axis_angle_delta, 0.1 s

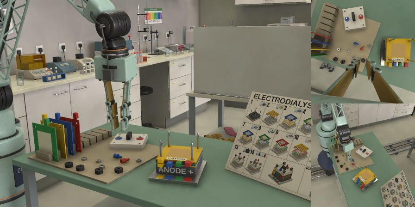R 684 -270 1034, -2 10 -99, 97 -25 -4, 25. Base. Camera 1005 -1465 1397, -15 96 -23, 99 15 -3

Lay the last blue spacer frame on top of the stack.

position: -4.2 3.7 1.1; rotation: -0.89 0.43 -0.14 10.4; gripper: 3.2
base: 0.0 0.0 0.0
